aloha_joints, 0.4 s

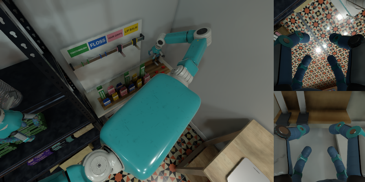R joints 37 100 -62 101 88 -47 -16, 403 -577 153, 28 -5 -96, 81 54 21, 48, tips 0 -31 123, 30 0 123, 0 31 123, -30 0 123. L joints 109 95 -63 114 -51 115 -37, 294 359 516, 1 0 -100, 0 -100 0, 48, tips 0 31 123, 30 0 124, 0 -30 124, -30 0 124. Torso joints 577. Base. Camera -63 188 976, 33 -39 -86, -75 -67 1
[1.902, 1.658, -1.103, 1.987, -0.891, 2.006, -0.641, 0.38, 0.000, 0.031, 0.123, 0.030, 0.000, 0.124, 0.000, -0.030, 0.124, -0.030, 0.000, 0.124, 0.641, 1.737, -1.074, 1.760, 1.542, -0.826, -0.281, 0.38, 0.000, -0.031, 0.123, 0.030, 0.000, 0.123, 0.000, 0.031, 0.123, -0.030, 0.000, 0.123, 0.577, 0.000, 0.000, 0.000]

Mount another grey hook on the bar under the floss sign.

[1.902, 1.659, -1.103, 1.989, -0.890, 2.006, -0.641, 0.38, 0.000, 0.031, 0.123, 0.031, 0.000, 0.124, 0.000, -0.031, 0.124, -0.031, 0.000, 0.124, 0.641, 1.608, -1.147, 1.483, 1.636, -0.742, -0.506, 0.38, 0.000, -0.031, 0.123, 0.031, 0.000, 0.123, 0.000, 0.031, 0.123, -0.030, 0.000, 0.123, 0.577, 0.000, 0.000, 0.000]
